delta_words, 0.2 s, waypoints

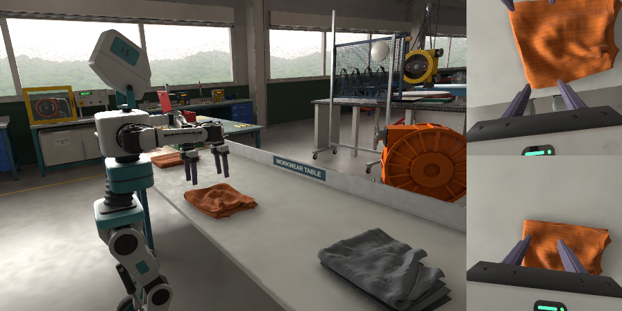R -84 502 1539, 7 100 4, 52 0 -86, 72. L -242 501 1444, 0 100 0, 52 0 -86, 72. Base. Camera 1417, -1 25 97, 100 5 0

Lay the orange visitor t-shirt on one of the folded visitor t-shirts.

R right 0 tipaway 0 L near 1 B500500543
